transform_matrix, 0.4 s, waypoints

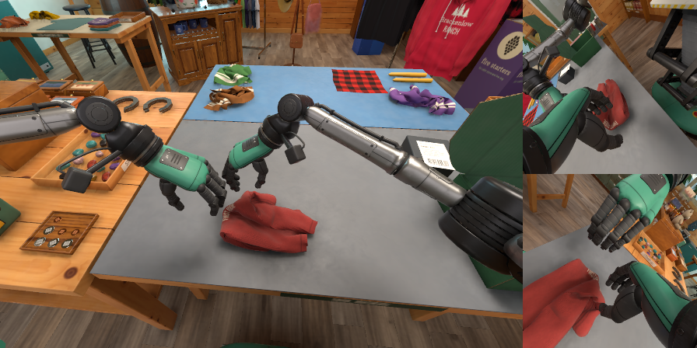R 477 81 97, 0 0 -100, -18 98 0, 36, tips 15 21 124, 21 72 125, 4 72 125, -13 72 122, -28 74 109. L 375 168 139, 0 0 -100, 1 100 0, 56, tips 15 -11 124, 21 -82 126, 4 -82 125, -13 -83 121, -28 -85 109. Base. Head 6 40. Camera 134 8 506, 68 7 -73, 10 -100 -1
right matrix: -0.984 -0.177 0.004 0.477 -0.177 0.984 0.002 0.081 -0.004 0.002 -1.000 0.097; gripper: 0.036; thumb: 0.015 0.021 0.124; index: 0.021 0.072 0.125; middle: 0.004 0.072 0.125; ring: -0.013 0.072 0.122; little: -0.028 0.074 0.109
left matrix: -1.000 0.008 0.002 0.375 0.008 1.000 -0.001 0.168 -0.002 -0.001 -1.000 0.139; gripper: 0.056; thumb: 0.015 -0.011 0.124; index: 0.021 -0.082 0.126; middle: 0.004 -0.082 0.125; ring: -0.013 -0.083 0.121; little: -0.028 -0.085 0.109
base: 0.000 0.000 0.000
head: 0.097 0.701

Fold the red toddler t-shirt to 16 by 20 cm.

right matrix: -0.966 -0.258 0.004 0.471 -0.258 0.966 0.003 0.075 -0.004 0.002 -1.000 0.044; gripper: 0.033; thumb: 0.015 0.024 0.125; index: 0.021 0.069 0.125; middle: 0.004 0.071 0.126; ring: -0.013 0.071 0.122; little: -0.028 0.073 0.109
left index: 0.021 -0.083 0.126; middle: 0.004 -0.083 0.125
